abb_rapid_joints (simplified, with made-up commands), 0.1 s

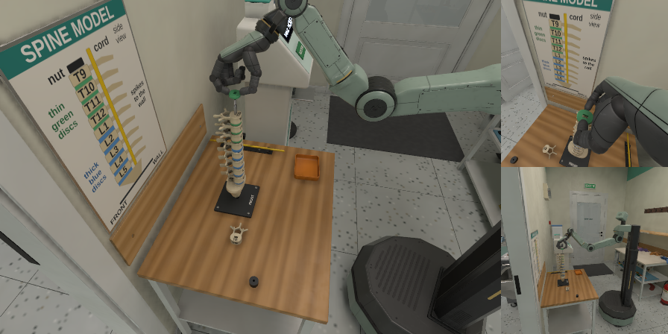R joints -21 67 71 24 -100 19, 738 392 441, -22 41 -89, 91 41 -4, 13, tips 23 34 129, 23 78 131, 8 53 82, -13 49 72. Torso joints 538. Base. Camera 312 887 825, 43 -56 -71, -80 -60 -1
MoveAbsJ [-21.1,67.4,70.6,23.8,-100.0,19.3], v10, fine, tool0;
g_MoveTo 12.7;
Set_thumb [22.6,33.7,128.6];
Set_index [23.2,78.5,130.6];
Set_middle [8.0,52.5,81.7];
Set_ring [-13.2,49.3,72.5];
Set_torso [537.6];
Set_base [0.0,0.0,0.0];

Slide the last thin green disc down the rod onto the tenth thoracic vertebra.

MoveAbsJ [-21.1,67.1,70.9,23.8,-99.9,19.3], v20, fine, tool0;
g_MoveTo 9.1;
Set_thumb [22.7,36.0,127.6];
Set_index [23.2,76.5,129.6];
Set_middle [8.0,52.5,82.0];
Set_ring [-13.2,49.3,72.4];
